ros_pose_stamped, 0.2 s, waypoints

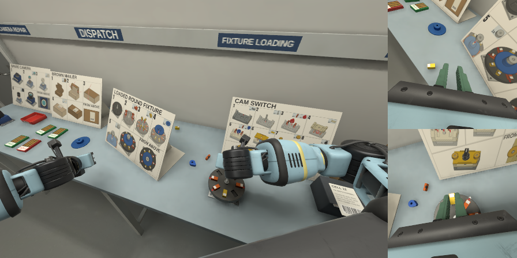R 430 -235 102, 53 -30 -79, -48 -88 0, 13. L 585 341 97, 78 15 -61, 19 -98 0, 20. Base. Head -12 40. Camera 122 -18 573, 75 -16 -64, -21 -98 0
right_pose: {position: {x: 0.4303, y: -0.2352, z: 0.1019}, orientation: {x: 0.917, y: -0.236, z: 0.310, w: 0.081}}
right_gripper: {position: 0.0130}
left_pose: {position: {x: 0.5850, y: 0.3413, z: 0.0973}, orientation: {x: -0.894, y: -0.084, z: -0.438, w: 0.041}}
left_gripper: {position: 0.0201}
base: {forward: 0.0000, left: 0.0000, turn_left: 0.000}
head: {pan: -0.210, tilt: 0.696}

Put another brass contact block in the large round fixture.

right_pose: {position: {x: 0.4262, y: -0.2343, z: 0.0906}, orientation: {x: 0.922, y: -0.248, z: 0.287, w: 0.080}}
right_gripper: {position: 0.0000}
left_pose: {position: {x: 0.5853, y: 0.3415, z: 0.0972}, orientation: {x: -0.894, y: -0.084, z: -0.438, w: 0.041}}
head: {pan: -0.209, tilt: 0.697}
